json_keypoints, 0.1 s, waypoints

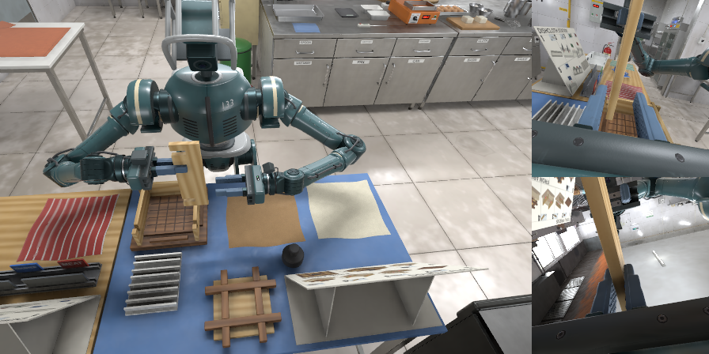R 391 -62 339, 0 100 -1, -100 0 0, 12. L 387 25 248, -1 -100 0, -100 1 0, 36. Base. Camera 940 58 862, -68 12 -72, 13 99 4
{"right": {"points": [390.7, -182.3, 340.2, 406.8, -62.3, 339.2, 375.3, -62.2, 339.1]}, "left": {"points": [387.9, 144.8, 247.7, 359.1, 25.0, 247.6, 414.8, 24.5, 247.7]}, "base": [0.0, 0.0, 0.000]}

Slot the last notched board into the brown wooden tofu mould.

{"right": {"points": [391.0, -182.4, 340.2, 401.3, -62.5, 338.8, 381.3, -62.4, 338.7]}, "left": {"points": [393.2, 105.9, 243.8, 364.1, -13.8, 243.3, 419.8, -14.4, 243.4]}, "base": [0.0, -0.3, 0.000]}
